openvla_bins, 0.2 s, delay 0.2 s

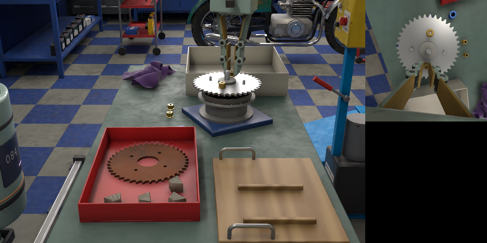R 146 -164 1380, 1 91 41, -92 -15 35, 16. Camera 561, -1 -91 -41

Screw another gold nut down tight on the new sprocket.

128 128 128 128 186 154 14
